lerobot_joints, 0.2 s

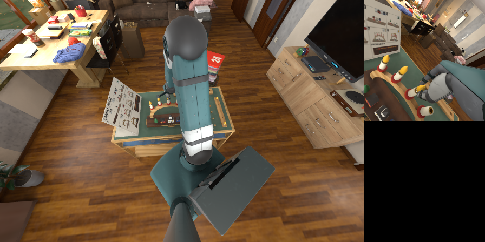R joints 21 22 132 -11 0, 498 -156 1047, 0 0 -100, 93 -37 0, 3, tips 11 33 124, 20 58 125, 7 44 70. Torso joints 775. Base. Camera -9 131 1709, 38 -31 -87, -63 -77 0
{"j1.pos": 21.5, "j2.pos": 22.3, "j3.pos": 132.0, "j4.pos": -11.3, "j5.pos": 0.0, "grip.pos": 3, "thumb_x.pos": 11.1, "thumb_y.pos": 33.2, "thumb_z.pos": 124.4, "index_x.pos": 19.8, "index_y.pos": 58.1, "index_z.pos": 125.2, "middle_x.pos": 6.8, "middle_y.pos": 44.3, "middle_z.pos": 70.0, "t1.pos": 774.6, "forward.pos": 0.0, "left.pos": 0.0, "turn_left.pos": 0.0}

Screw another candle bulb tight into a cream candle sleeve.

{"j1.pos": 21.5, "j2.pos": 22.3, "j3.pos": 131.9, "j4.pos": -11.3, "j5.pos": 0.0, "grip.pos": 0, "thumb_x.pos": 18.9, "thumb_y.pos": 47.9, "thumb_z.pos": 119.3, "index_x.pos": 18.7, "index_y.pos": 44.9, "index_z.pos": 120.5, "middle_x.pos": 6.8, "middle_y.pos": 44.2, "middle_z.pos": 69.2, "t1.pos": 774.6, "forward.pos": 0.0, "left.pos": 0.0, "turn_left.pos": 0.0}
